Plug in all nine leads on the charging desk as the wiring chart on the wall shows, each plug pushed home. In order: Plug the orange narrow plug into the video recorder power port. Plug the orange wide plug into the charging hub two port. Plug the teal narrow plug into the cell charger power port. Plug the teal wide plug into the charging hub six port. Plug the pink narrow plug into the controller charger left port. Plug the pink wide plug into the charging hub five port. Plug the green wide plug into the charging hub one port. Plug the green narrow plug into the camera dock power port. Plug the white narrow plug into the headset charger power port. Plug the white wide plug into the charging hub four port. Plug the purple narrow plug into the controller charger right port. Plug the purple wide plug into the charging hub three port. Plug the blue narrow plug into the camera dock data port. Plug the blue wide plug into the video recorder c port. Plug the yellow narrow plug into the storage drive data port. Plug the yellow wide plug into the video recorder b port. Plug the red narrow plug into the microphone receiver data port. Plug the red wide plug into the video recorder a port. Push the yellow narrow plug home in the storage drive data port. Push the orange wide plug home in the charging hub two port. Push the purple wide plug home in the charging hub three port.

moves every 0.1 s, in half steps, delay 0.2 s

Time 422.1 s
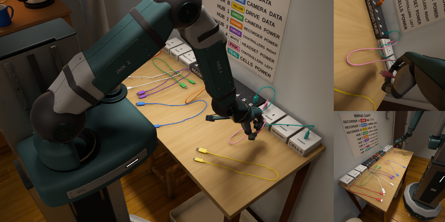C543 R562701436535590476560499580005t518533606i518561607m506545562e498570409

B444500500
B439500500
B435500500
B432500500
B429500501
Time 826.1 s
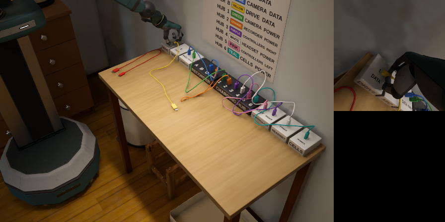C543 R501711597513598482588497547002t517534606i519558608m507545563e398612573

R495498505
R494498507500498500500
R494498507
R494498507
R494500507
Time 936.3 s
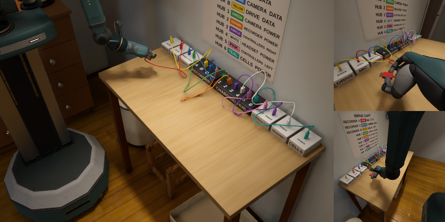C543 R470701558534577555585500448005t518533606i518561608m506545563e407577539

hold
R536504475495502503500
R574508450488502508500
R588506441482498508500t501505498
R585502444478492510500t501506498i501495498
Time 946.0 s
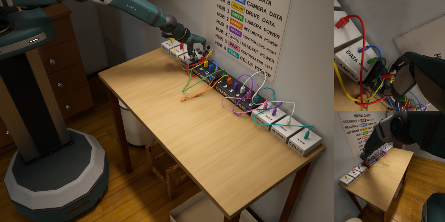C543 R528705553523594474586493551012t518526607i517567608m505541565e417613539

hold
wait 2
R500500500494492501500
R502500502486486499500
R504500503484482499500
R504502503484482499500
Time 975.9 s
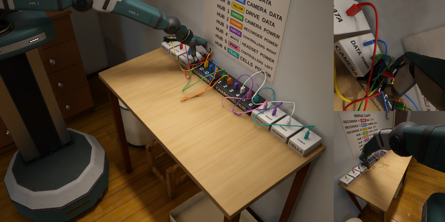C543 R531708553527590466578500562007t518532607i518565608m506544574e417623539

Rt501506497i501492497
Rm500500497
Rt501506498i501493498m500500497
Rm500500497
Rm500500497
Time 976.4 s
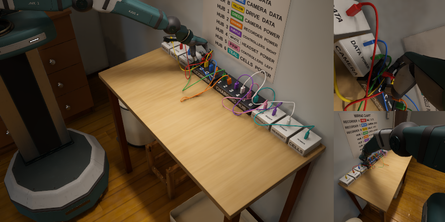C543 R531709553527590466578500562005t518532606i518560608m507544570e417623539

Rt500506497i501493496m500500497
hold
Rm500500497
R500500500
R500500502
Rm500501498
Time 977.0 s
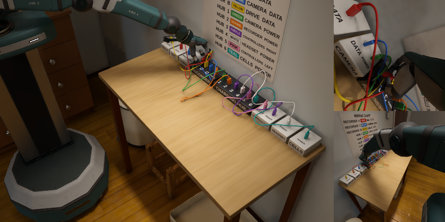C543 R531708553527590466578500562005t518532606i518560608m507544565e417623539

hold
hold
R498502500509508498500t501507497i502492496
R498502502515516497500i502491496
R495504503513512497500
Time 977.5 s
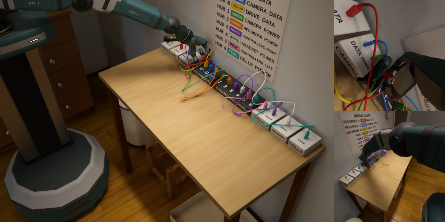C543 R531709554527590467580498561005t517532606i518560608m507545563e417622539

R495504503
R495504505
R495504505
R495504505
hold
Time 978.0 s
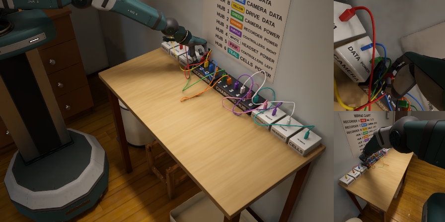C543 R530709555527592471583493556005t517532606i519560608m507545563e417619539

hold
Rt501508496
hold
R498506502t501509496i501490495
R497506504
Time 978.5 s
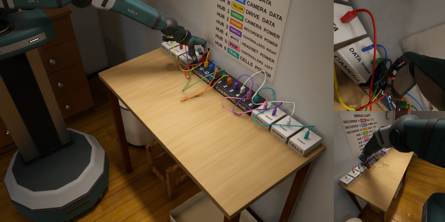C543 R530709555527592471583493556005t517533606i519560608m507545563e417619540

R497506504500498502500t502509496
R495506503
hold
R498506502
hold
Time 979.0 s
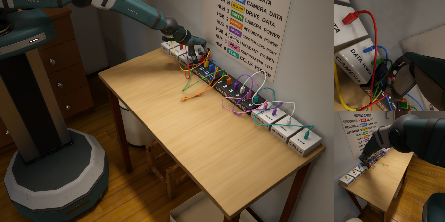C543 R530709556527592471582494557005t516533606i518560608m507545563e417619540

hold
hold
R498508500
R498510500
R496510499
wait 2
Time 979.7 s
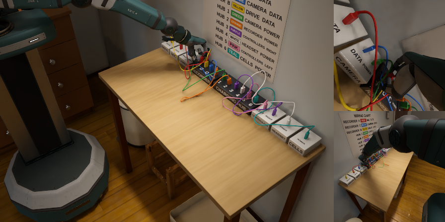C543 R530709556527592471582493557005t516533606i518560608m507545563e417619540

hold
R496510501
hold
R493510503
hold
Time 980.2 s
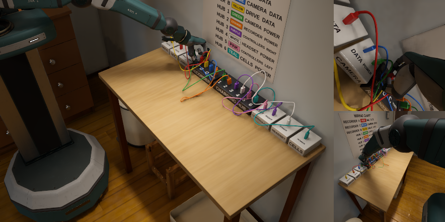C543 R530709556527592471582493557005t516533606i518560608m507545563e417619540

hold
hold
hold
hold
hold
hold
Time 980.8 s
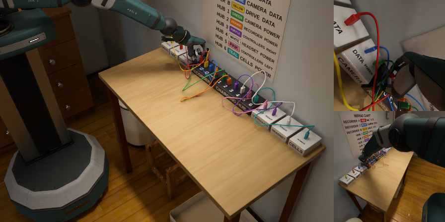C543 R529709556527592471582493557005t516533606i518560608m507545563e417618540

hold
hold
hold
hold
hold
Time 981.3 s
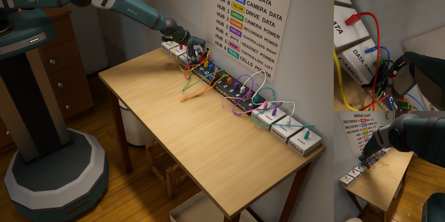C543 R529710556527592471582493557005t517533606i518560608m507545562e417618540

R498508500t502510495i502488494
R498510500t502511495
R498512500
R496516499
R496520497
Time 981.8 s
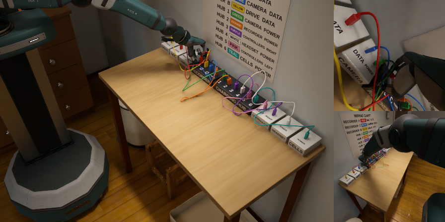C543 R529710556527592471582493557005t516533606i518560609m507545563e417619540

R496522497
R495524497
R494522499
R494520499
hold
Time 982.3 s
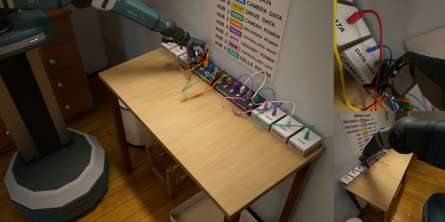C543 R529711556528592471582493557005t516533606i518561609m507545562e417620540

hold
R498510500
R500500502
hold
Ri503487493
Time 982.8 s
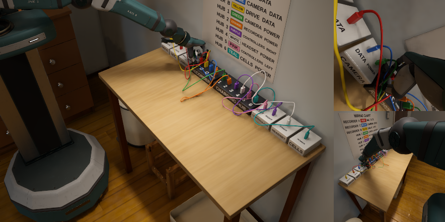C543 R529711556527592471582494557005t516533606i518560609m507545562e417620540

hold
hold
R497500504t502512494
R497498505t502509496i500490494m500500502
R494496507500498500500t502502499i499498496m500499506
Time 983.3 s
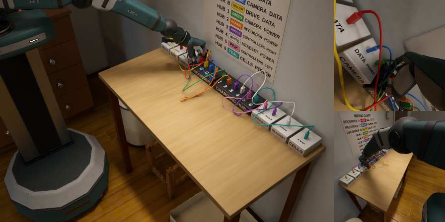C543 R529711556527592471582494557004t516533607i520560609m507545563e417620540

R494494507t502495500i499506498m500498508
R494486507t501493500i499509499m500500506
R495478505t500492500i498509500m499500507
R495468505t499496500i498505501
R495460505500498500500t500499500i499501500m500500503
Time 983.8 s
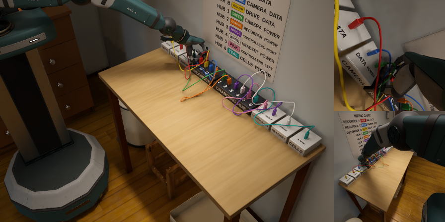C543 R528708558527592472582494557014t517527607i518568607m506544571e417615541

R494446507
R492440507
R493460505
R498486502
hold
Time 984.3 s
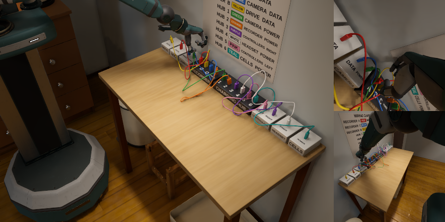C543 R526696560528592472581493558016t517526607i517569608m506543574e416603541

hold
R472468486t499494501i499505500
R443440470500502500500
R424442455500506500500t499495500
R414468443500508502500
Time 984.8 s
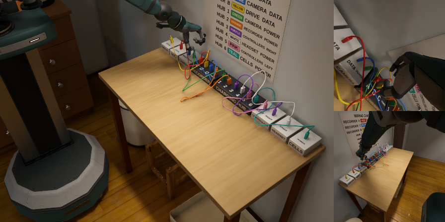C543 R521690557528592471581493558022t517521607i517572608m506543574e413591540

R413482437500508502500
R409486436500508502500
R408488434500510502500
R410490432500510502500
R412490434500510502500
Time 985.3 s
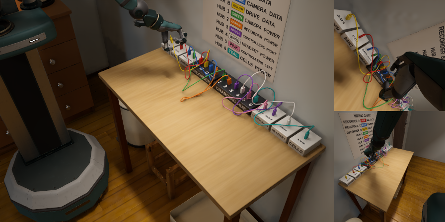C543 R498684541526592470585493552024t516520607i516574608m506543574e404569534

R417490438500510502500
R446494458
R479498481
R499500494500502500500
R501500496
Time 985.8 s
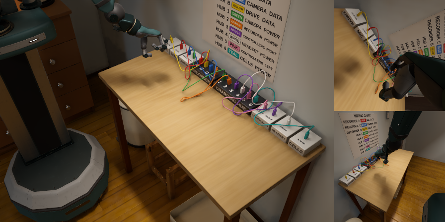C543 R481682530523592468589494546024t516520607i516574608m506543574e397560529

hold
hold
hold
R500524531503498505500t501506500i501495500
R500548559506494509500
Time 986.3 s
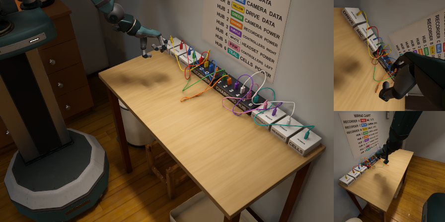C543 R481682529523592468589493545024t516520607i516574608m506543574e397560529

R501558574506494511500i501495500
R498558575506494509500i500497500
R496558575506494509500
R497554571506496509500t500501500
R500534547505498507500t500500499i501497499
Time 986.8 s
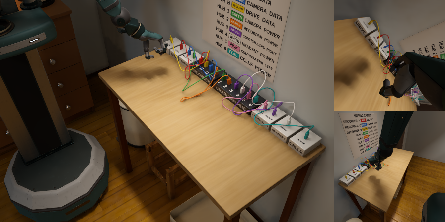C543 R481697547516595474587499550015t517526607i517568608m506543574e404570537

Rt500501500i500499500
R497498505t500501499i500497499
Rt500501500i500501500
R500500502
Ri500502501
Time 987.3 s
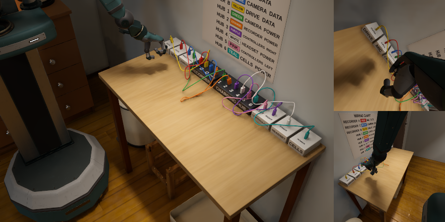C543 R481701553513596476586501551012t517527606i518565607m506543574e405574540

Rt500499500 B496500500
B484500500
B468500500
B455500500
B449500500
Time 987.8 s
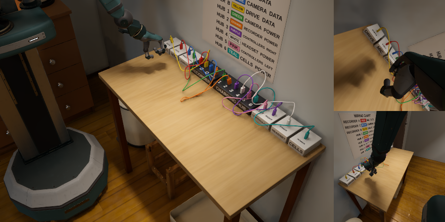C543 R477701558513596476586501550014t517527606i518567608m506543574e402574545

B449500500
B456500500
B469500500
B485500500
hold
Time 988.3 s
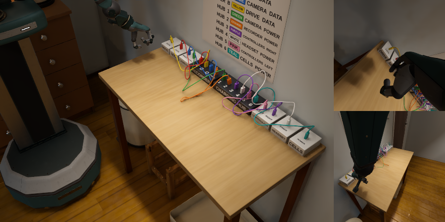C543 R464701579513596476586501550014t517527606i518567608m506543574e389574565

hold
hold
hold
hold
hold
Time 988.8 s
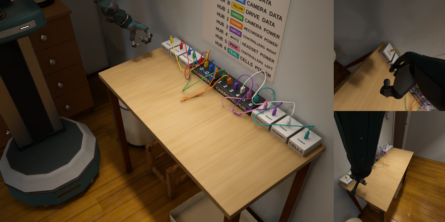C543 R463701579513596476586501550014t517527606i518567608m506543574e388574566

R530486531500496500500
R561472562500492500500
R577472573500490500500
R579480572500490498500
R584490569500492498500
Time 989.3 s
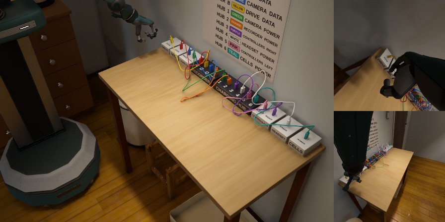C543 R474697589514596477584501555014t517527606i518567608m506543574e390577570

R582504566500494498500
R576526555500496498500
R563544540
R539550520
R516544503
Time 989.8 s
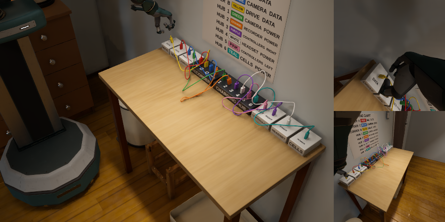C543 R495701604515596477581501559014t517527606i518567608m506543574e396598576

R503532496
R501522496
hold
hold
hold
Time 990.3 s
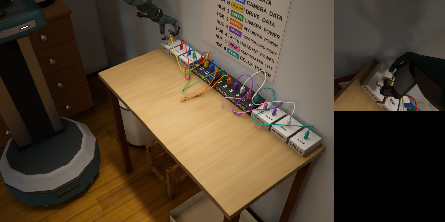C543 R497708604516596478581500559014t517527606i518567608m506543574e397607576

R498500500
Rm499496494
Rm499498492
R500500500500500500500m499498492
Rm500499495
Rm500499497
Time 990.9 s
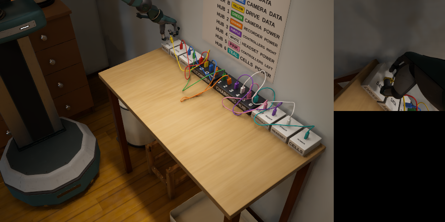C543 R497708604516596478581500559013t517527606i518567608m506541568e397607576

hold
hold
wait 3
R501504494
R502508488500502500500
R503508486
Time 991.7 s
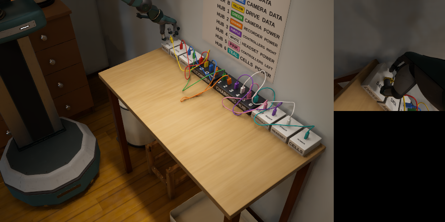C543 R497709604516596478581500559012t517527606i518567608m506540564e397607576

R505506487500502500500
hold
hold
hold
R500500498t500505500i500495500m501503511
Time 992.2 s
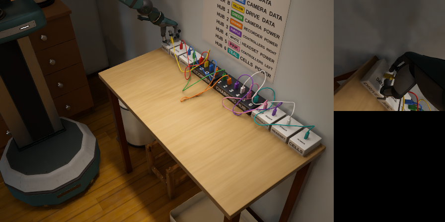C543 R498710602516596477582500558012t517527606i518567608m506540564e398608575

hold
Ri500495500
R498504500i501495500
Rt500499500i500495500
Rt500496500i501495500
R500500500t500497500i501495500
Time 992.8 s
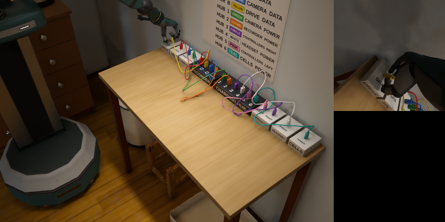C543 R498710601516596477582500558006t517531606i518560608m507543574e398608575

Rt500502499i500498498
R500502502t501507498i501495497m500500498
R501502504t501510497i501493495m500500497
R503502507i502492495m500500497
R503504505t501509497i502491495m500500497
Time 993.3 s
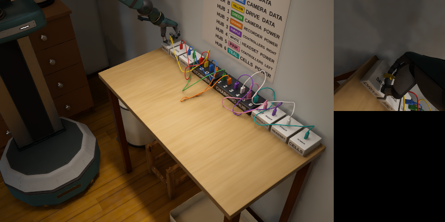C543 R498711602516596477582500558004t517531606i518558608m507543573e398609575

Rm500500497
Ri501491496m500500497
Rm500500497
hold
Rt501509496i502490495m500500497
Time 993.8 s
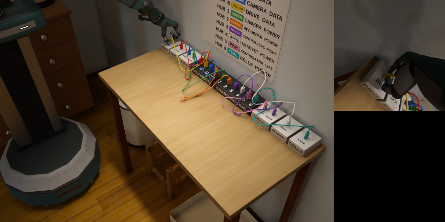C543 R498711602516596477582500558003t518533606i518557608m507545571e398610575

hold
R502504502t501511494i503488493m500500497
R504506503t501514493i503486492m500500497
R504508503
R504510503m500500497
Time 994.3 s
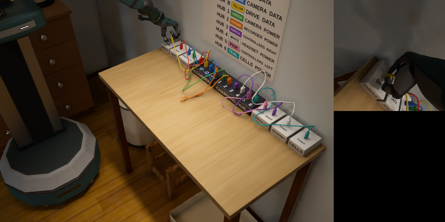C543 R498711602516596478582500558003t518533606i518557608m507546569e398610575

R504514503i503486491
R502518500
R502520500
R500520500
R500522500
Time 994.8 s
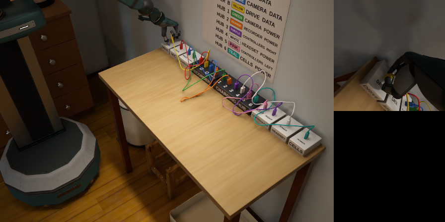C543 R499711603516596478582500558004t518533606i519556608m507547567e398612575

hold
hold
hold
R498510500
R498502500
R498500500
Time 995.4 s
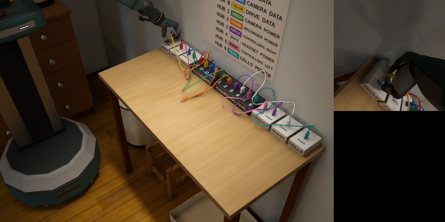C543 R499711603516596478582500558004t518533607i519556607m507547566e398612575

hold
hold
Rt501513493i502488493
R498500502t501506496i501496496m500498502
R494498507500498500500t500498499i499506499m500499503
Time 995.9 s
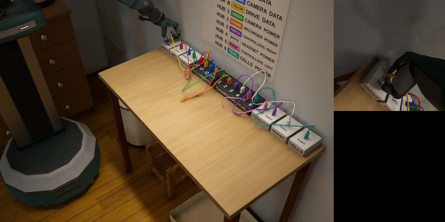C543 R499711603516596478582500558004t518533607i519556608m507547567e398611575

R491494512t499494501i497509500m500497506
R491488514500498498500t500494502i498510501m500498506
R492482511t500495501i499506500m500498505
R494476507500498500500t500499499i500502500m499499504
R497472505
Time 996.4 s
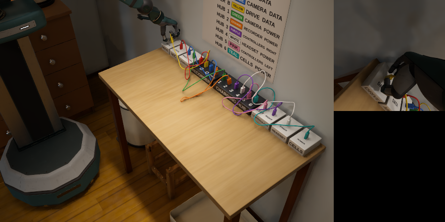C543 R497710605516596478581500559012t517528608i518566608m506544574e397607577

R498482502t500501499m500500501
R498494500m500500499
hold
Rm500500498
R498492498t499497500i499502500
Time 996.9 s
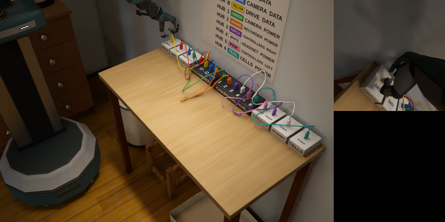C543 R496705606516596478581500559013t518527606i518567608m506543575e397604577

R486458489498498498500
R468424479496496497500
R441428461495496497500i500501500
R421456447495498497500
R415486435496500497500
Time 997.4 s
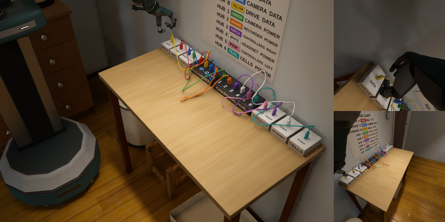C543 R490694601519595476579499561016t517525606i517569608m506543574e393587575

R417506427494502499500
R430522416494506499500
R448532407494508499500
R464538400494510499500
R475538405494510499500
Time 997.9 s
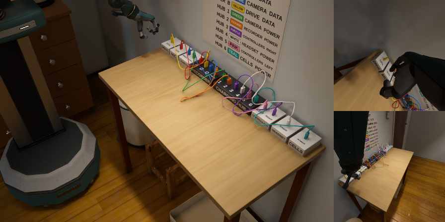C543 R471695581521593472581499558017t517525606i517569608m506543574e388573567

R486524438498508500500
R495508474
hold
hold
hold
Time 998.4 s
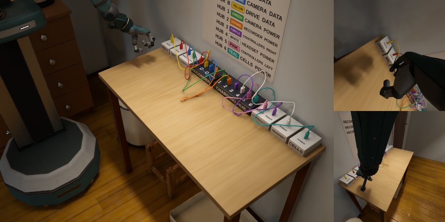C543 R467701568520593469584500554017t517524606i517569608m506543574e390574561

R500500498 B506500500
B516500500
B527500500
B538500500
B548500500
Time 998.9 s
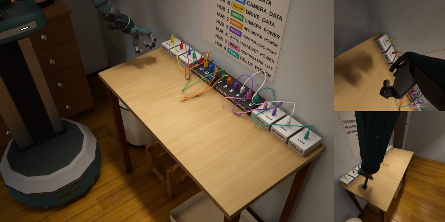C543 R471700563520593468584500554017t517524606i517569608m506543574e393575556

B555500500
B561500500
B565500500
B567500500
B567500500
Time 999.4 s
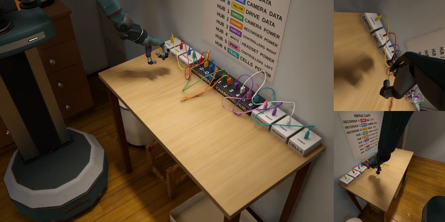C543 R487701538520593468584500554017t517524606i517569608m506543574e409575531

B565500500
B560500500
B554500500
B546500500
B537500500
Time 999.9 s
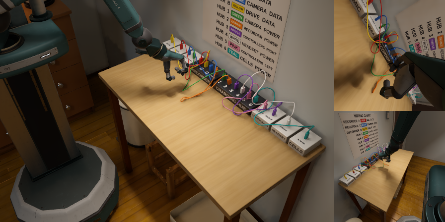C543 R505701510520593469584500554017t517524606i517569608m506543574e428575503

B526500499
B514500499
hold
hold
hold
